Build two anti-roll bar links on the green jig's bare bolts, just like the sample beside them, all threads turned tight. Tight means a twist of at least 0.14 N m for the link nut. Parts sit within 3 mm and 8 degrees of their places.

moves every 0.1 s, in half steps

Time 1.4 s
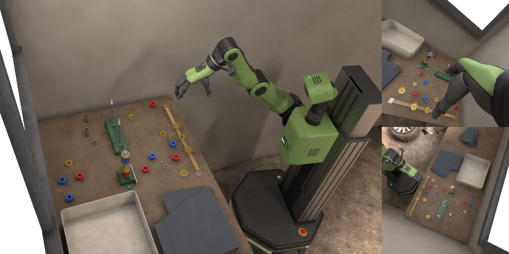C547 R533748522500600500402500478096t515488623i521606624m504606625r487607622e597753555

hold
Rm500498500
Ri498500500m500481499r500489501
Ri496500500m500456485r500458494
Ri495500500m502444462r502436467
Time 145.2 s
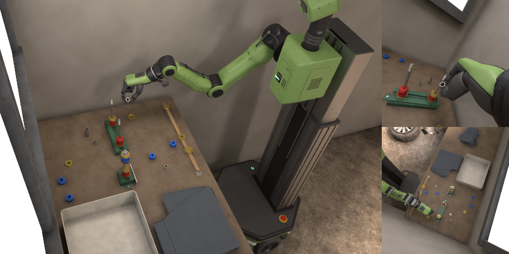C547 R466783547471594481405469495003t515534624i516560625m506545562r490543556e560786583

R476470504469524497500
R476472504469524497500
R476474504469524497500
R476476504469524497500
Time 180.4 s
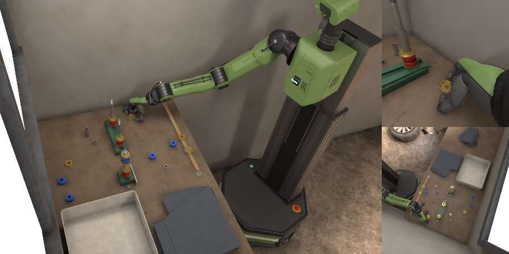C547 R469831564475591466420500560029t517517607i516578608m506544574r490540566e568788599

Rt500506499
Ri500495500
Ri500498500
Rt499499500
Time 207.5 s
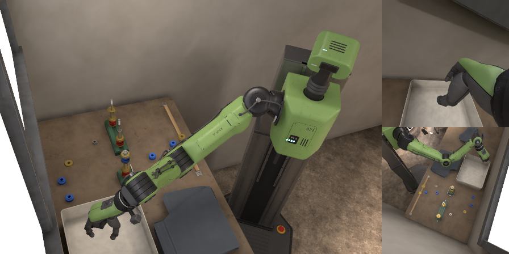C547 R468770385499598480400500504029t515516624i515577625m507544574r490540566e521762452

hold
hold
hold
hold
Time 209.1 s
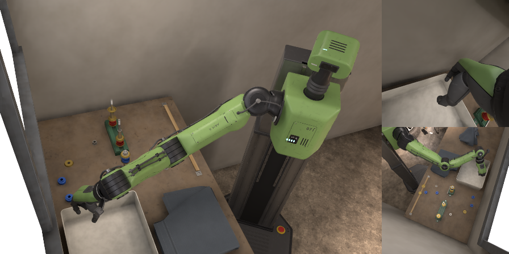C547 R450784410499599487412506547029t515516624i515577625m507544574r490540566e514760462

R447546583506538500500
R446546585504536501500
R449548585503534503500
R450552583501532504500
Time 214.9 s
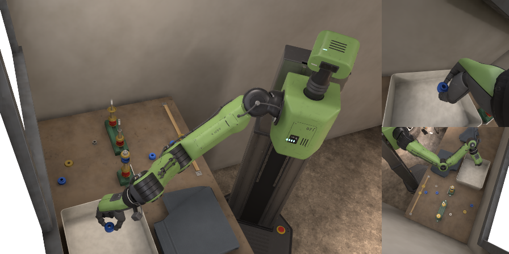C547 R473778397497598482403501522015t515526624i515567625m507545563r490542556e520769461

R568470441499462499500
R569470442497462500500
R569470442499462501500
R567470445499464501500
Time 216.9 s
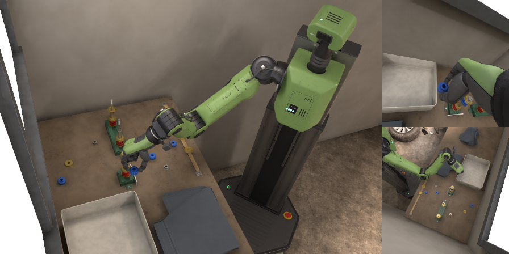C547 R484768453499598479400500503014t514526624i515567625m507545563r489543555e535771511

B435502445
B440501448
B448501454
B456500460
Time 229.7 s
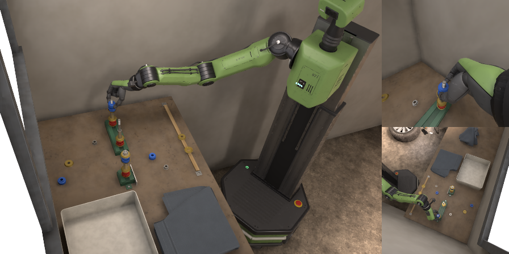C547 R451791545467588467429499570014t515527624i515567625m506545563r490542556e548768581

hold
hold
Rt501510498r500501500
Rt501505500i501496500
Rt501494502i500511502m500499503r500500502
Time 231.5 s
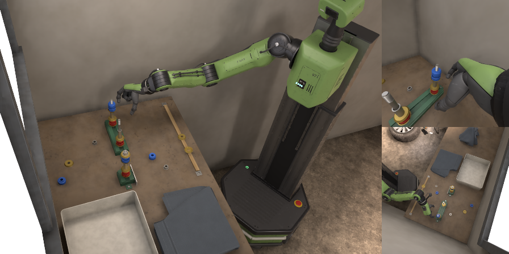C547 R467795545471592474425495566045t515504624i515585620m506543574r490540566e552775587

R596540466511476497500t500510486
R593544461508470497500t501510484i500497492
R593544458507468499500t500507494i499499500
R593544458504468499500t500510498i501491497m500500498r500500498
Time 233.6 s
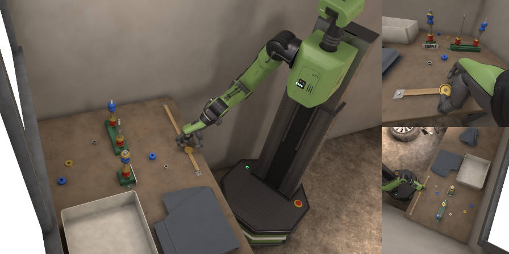C547 R536824519500591458400500500029t516516607i516578607m506543574r490540566e597802601

R500522500500498500500
R500524500
R500518500500498500500
R500510500
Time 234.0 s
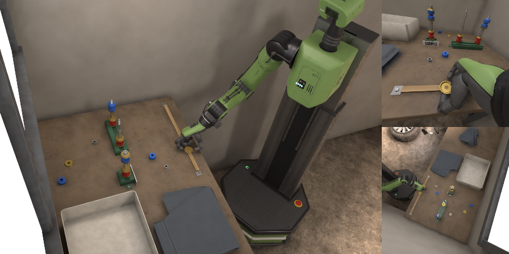C547 R536828519501591458400500499029t516516607i516578607m506543574r490540566e599803602

hold
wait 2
Rt501508499i500492500
Rt501503500i500499500
Rt500504499i500496499m500500497r500500498
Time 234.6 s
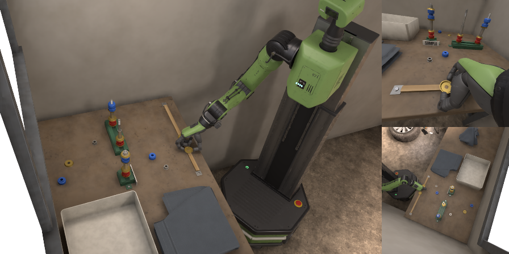C547 R536828519501591458400500499023t516521606i516574607m506543574r490540566e599803602

Rt501502500i501495500m499500500r500500501
Ri500495500m500500501r500500501
Ri501496501m500500502
Rt500503500i500497500
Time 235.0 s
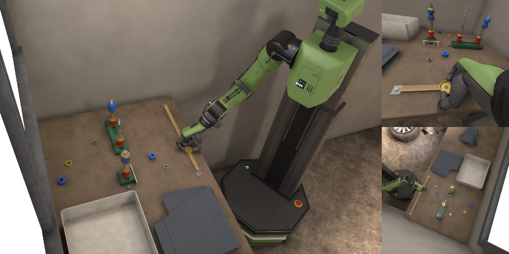C547 R536828519501591458400500499019t517523606i517570608m506543575r490540566e599803602

Rt500503500
Rt500501500i500499500
Rt500501499i501497499m500500499r500500499
Rt500502499i501496499m500500497r500500497
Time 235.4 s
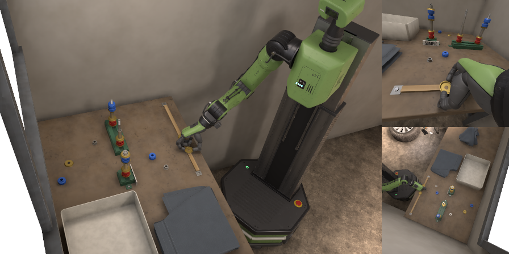C547 R536828519501591458400500499018t517523607i517569608m506543574r490540566e599803602

hold
R501498499m500500497r500500497
R501494499i500497499m500500497r500500497
R492484497500504500500m500500497
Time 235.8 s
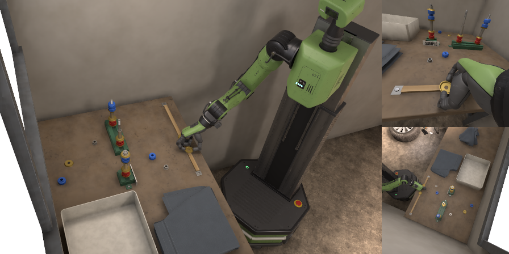C547 R536828519501591458400500499018t517523607i517569608m506544570r490541562e599803602

R473472496501508501500m500500497r500501498
R453460493500512503500
R435450491501516504500
R422442493501520504500
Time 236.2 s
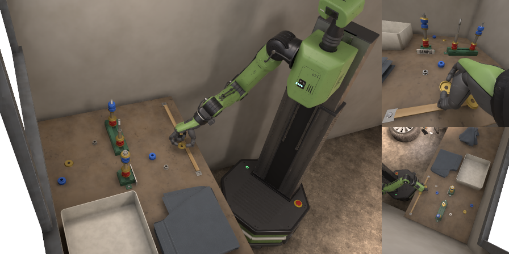C547 R525819517495591458400498508018t517523607i517569608m506544568r490541561e591801597

R415438494500522503500
R415440494500522503500
R414440496501522501500
R412440497501522501500
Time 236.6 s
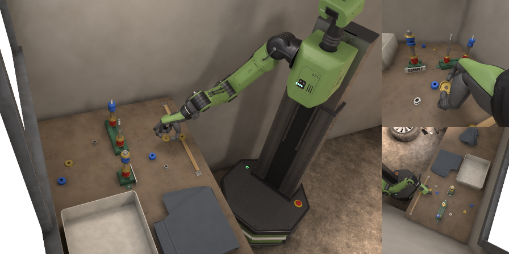C547 R508807516488591460403498524018t517523607i517569608m506544568r490541561e577796588

R411438498500520500500
R412438500499518501500
R414438501499516501500
R412438503500514503500
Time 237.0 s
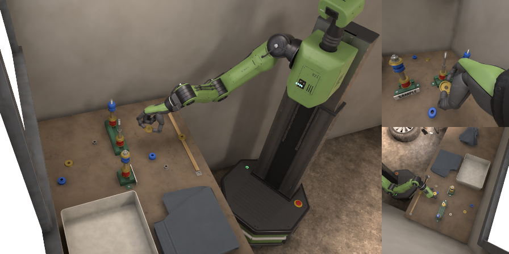C547 R489794515483590461407497536018t517524607i517569608m506544568r490541561e564788578

R412438503499512501500
R414442504499510501500
R415450505499508501500
R422464507500506500500i501496499
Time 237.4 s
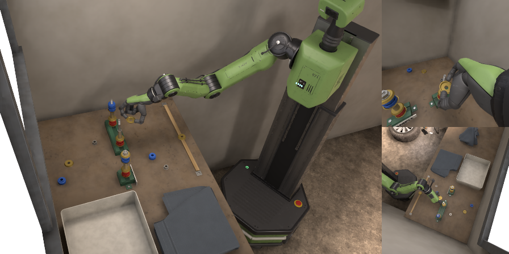C547 R471783516480590462409497542018t517524607i517569608m506544568r490541561e554776570

R435484505499504499500t500503499r500500499
R453500504500504497500i501495499m500501499
R472508503500502497500t500504498m500501498r500501498
R486508503500502497500t499503498
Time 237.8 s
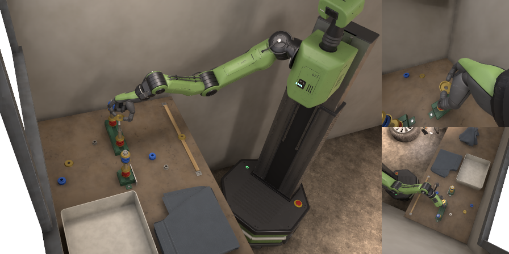C547 R462783516481591462410500544018t517524607i517569609m506544566r490542559e549769565

Rt499502499i500497499r500500499
Rm500499501r500499501
Ri500496498
hold
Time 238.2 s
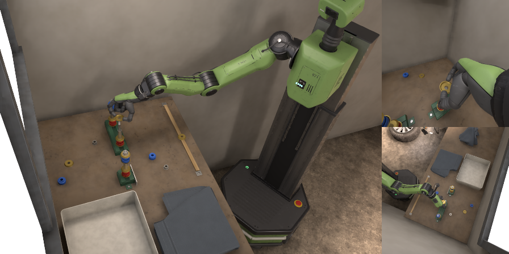C547 R462783516482591462410500544018t517524607i517569609m506544567r490541560e549768565

R500500500
hold
hold
R499500499501498501500
R499502499501496504500
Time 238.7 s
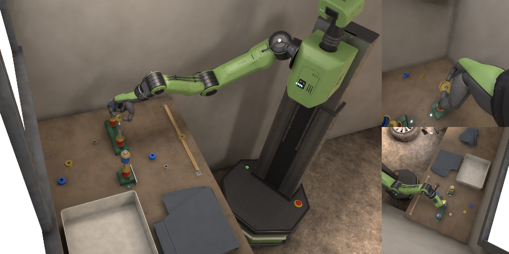C547 R462784516482591462410500544018t517524607i517569608m506544567r490541560e549768565

R499504499501496504500
R500506500501496504500
R500508500
R500514500
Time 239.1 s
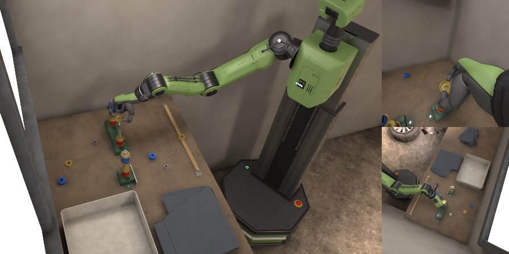C547 R462785516480591462409497541018t517524607i517569608m506544567r490541560e550770566

R500520500
R500536500500498500500
R500554500
R500562500500496500500
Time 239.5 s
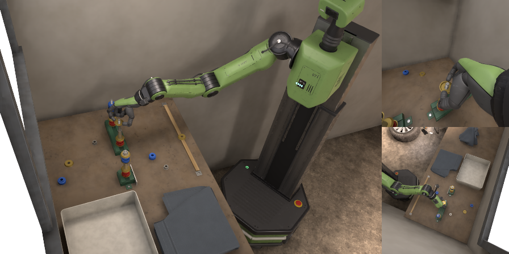C547 R462792516480591462409497540018t517524607i517569608m506544567r490541560e551772567

R500554500
R500538500
hold
hold
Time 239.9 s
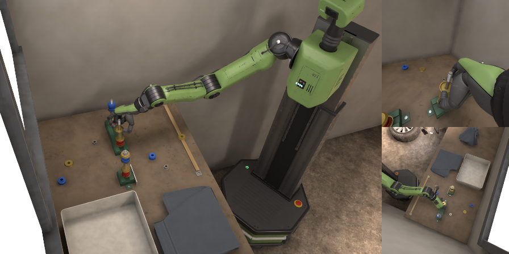C547 R462800516481590462408497539018t517524607i517569608m506544567r490541560e553774568

hold
R501500501
Rt500501499i500497499m500500501
R501500499i500499500
R500500497t500499500i500501500m500500499
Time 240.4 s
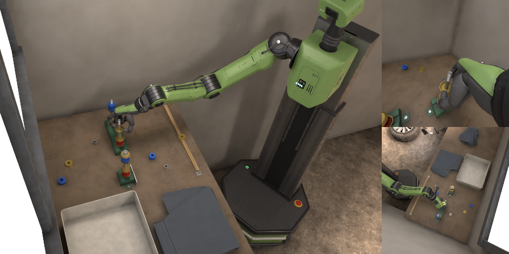C547 R462800516481590462408497539018t517524607i517569608m506544568r490541560e553775568

Rt500497500i500502500m500500499
R501498501t500496501i500504500
R510490513503500503500t499495500i499506500m500500501r500500501
R523484526506498506500t499494500i499507499m500500504r500499503
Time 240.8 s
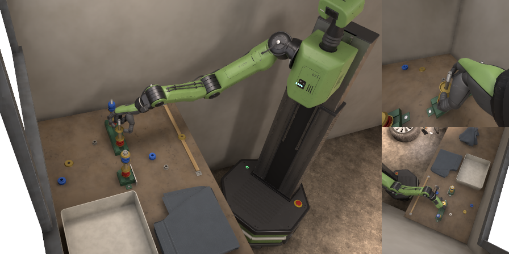C547 R462800517480591463408496539023t517520607i517573608m506544567r490541560e553775569

R538488533508496506500t499496500m500500506r500499505
R554500531511496503500
R572516530513494501500m500500504r500500503
R588528526513492499500r500500502
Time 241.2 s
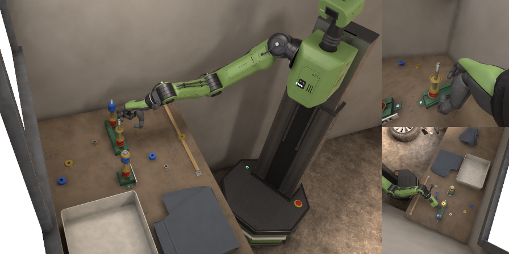C547 R473799524478592469407490536030t515516607i516578607m506543573r490540565e558782579

R595538524513490496500
R595542521511490494500
R595544519511488494500
R595544519510488493500
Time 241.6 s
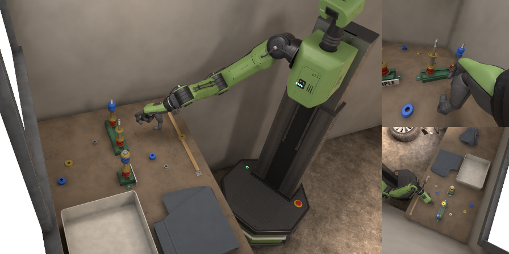C547 R492807530482595475405490528030t515516607i516578607m506543574r490540566e567789591

R598546519509488492500
R596546520509486492500
R595546519507486490500
R592546519507486490500
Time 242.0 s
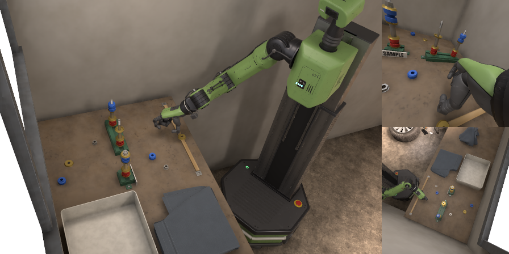C547 R512817535489597480402493519030t515516607i516578607m506543574r490540566e577794602

R582544517506488489500
R568538514504490490500
R549530510503494492500
R531522506
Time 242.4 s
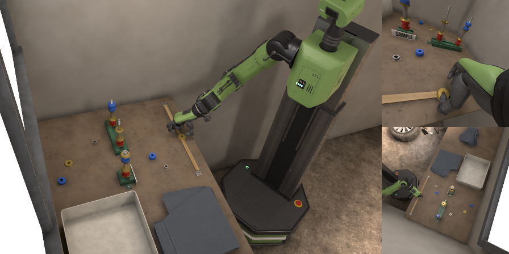C547 R526824538497598483401499512030t515516607i516578607m506543574r490540566e586796608

R516512501500498497500
hold
hold
hold
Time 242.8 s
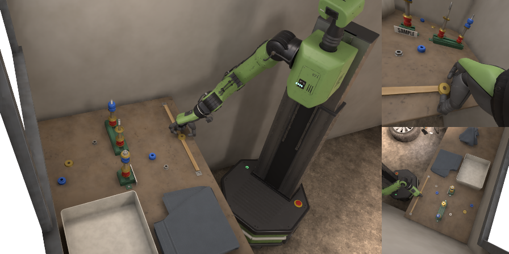C547 R528826539498598482401500511030t515516607i516578607m506543574r490540566e588797609

R500510500500498500500
R500520500500496500500
R500524500500494500500
R500518500
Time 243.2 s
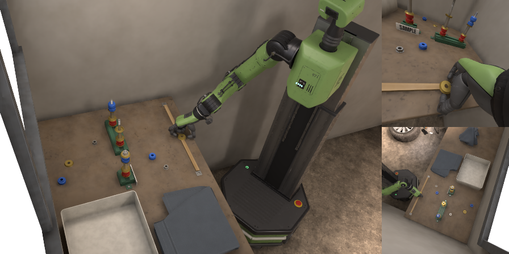C547 R528829539499598482400500508030t515516607i516578607m506543574r490540566e589797610

R500510500500498500500
hold
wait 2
R501502499t501507499i501492500
Rt502511499i502489500
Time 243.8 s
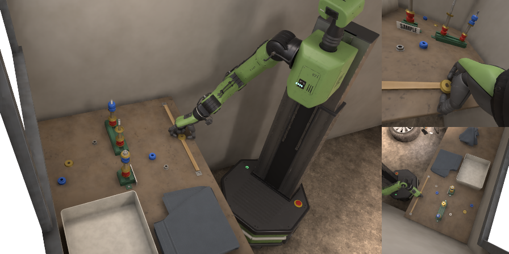C547 R528830539499598482400500507028t516517607i516577607m506543574r490540566e589797610

R501502499t501509499i501490500
Rt500502500
Rt500497500i500499499
R499502499500500500500t500500499i501497498m500500498r500500498
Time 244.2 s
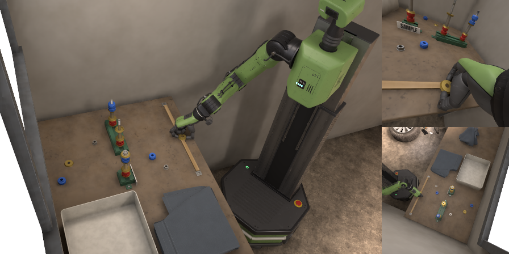C547 R529831538499598482400500507020t516522607i517569608m506543574r490540566e589797610

Rt500504499i501495498m500500497r500500497
Rt500505499m500500497
Rt501506499i501494499m500500497r500500497
Rt500504499i500495499m500500497r500500497
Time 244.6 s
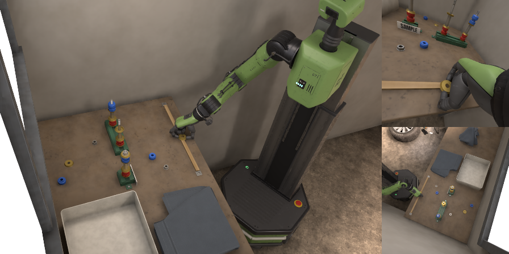C547 R528831538499598482400500507018t517523606i517568607m506543571r490540563e589797610

R500500500t500503499i500496499m500500497
R500498500m500500497r500501498
R497492500500502500500
R484476499499508501500
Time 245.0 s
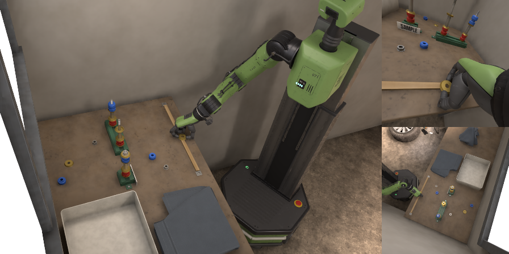C547 R528830538499598482400500508017t517524606i517568607m506543567r490541560e589797609

R465458498500514503500t500503499i500495499
R443444500500522506500
R425436501499528507500
R414434504497532506500
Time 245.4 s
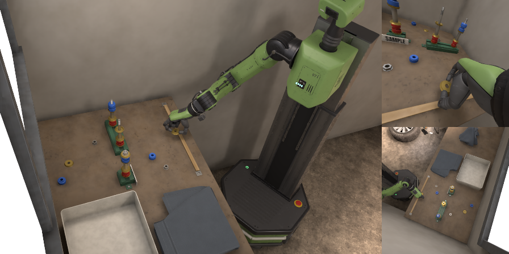C547 R518820538493598482402497522016t517525606i517568608m506543567r490541560e580795604

R409434505499534504500
R405436507500532503500
R405438510500528503500
R405440512499526501500
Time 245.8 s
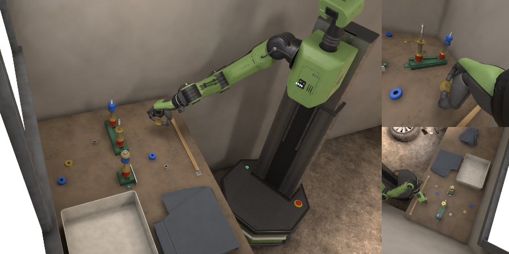C547 R498807539487598483410496543016t517525606i517568608m506543567r490541560e566788594

R405438515499522501500
R405438515500518500500
R407438517500514500500
R405438518499510501500
